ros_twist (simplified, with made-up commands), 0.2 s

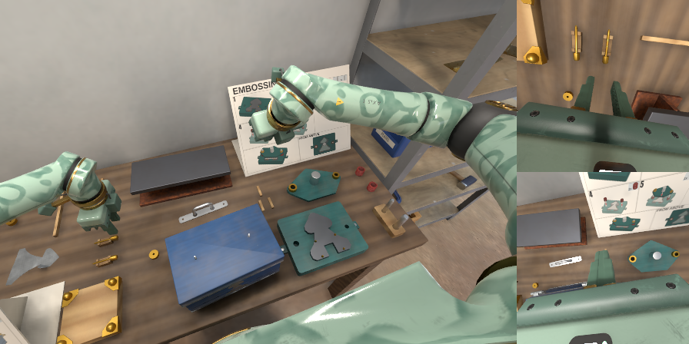R 508 -198 1086, 50 3 -87, 6 -100 0, 0. L 509 235 908, 0 7 -100, 99 -14 -1, 29. Base. Camera 101 -25 1500, 58 -21 -78, -34 -94 0

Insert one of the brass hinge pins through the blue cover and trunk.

right_twist: {linear: {x: 0.000, y: 0.000, z: 0.000}, angular: {x: 0.00, y: 0.00, z: 0.00}}
right_gripper: {position: 0.000}
left_twist: {linear: {x: 0.010, y: 0.076, z: -0.080}, angular: {x: -0.24, y: 0.02, z: 0.43}}
left_gripper: {position: 0.029}
cmd_vel: {linear: {x: 0.000, y: 0.000}, angular: {z: 0.00}}
